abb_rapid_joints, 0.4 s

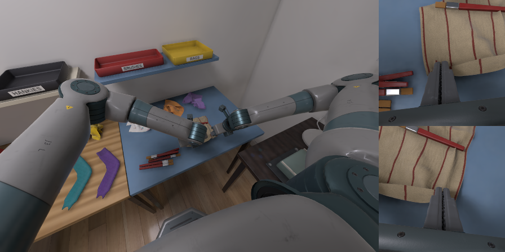R joints 87 71 -121 135 36 -56 81, 494 -341 49, 46 8 -89, 4 -100 -7, 2. L joints 91 -12 -117 104 56 -74 126, 494 -187 51, 45 -9 -89, -4 -100 8, 2. Torso joints 709. Base. Head -23 49. Camera 127 -34 650, 60 -25 -76, -38 -92 0
T_ROB_R: MoveAbsJ [87.4,71.0,-120.5,134.8,36.2,-56.2,81.2], vmax, fine, tool0;
T_ROB_R: g_MoveTo 2.1;
T_ROB_L: MoveAbsJ [90.5,-12.1,-116.6,103.9,55.9,-74.0,126.2], vmax, fine, tool0;
T_ROB_L: g_MoveTo 1.9;
Set_torso [708.8];
Set_base [0.0,0.0,0.0];
Set_head [-22.6,49.2];

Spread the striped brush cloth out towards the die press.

T_ROB_R: MoveAbsJ [83.2,72.4,-121.0,137.0,30.2,-56.7,84.1], vmax, fine, tool0;
T_ROB_R: g_MoveTo 0.0;
T_ROB_L: MoveAbsJ [88.0,-13.5,-117.6,105.7,53.5,-76.4,129.7], vmax, fine, tool0;
T_ROB_L: g_MoveTo 0.0;
Set_torso [710.3];
Set_base [0.2,0.0,0.0];
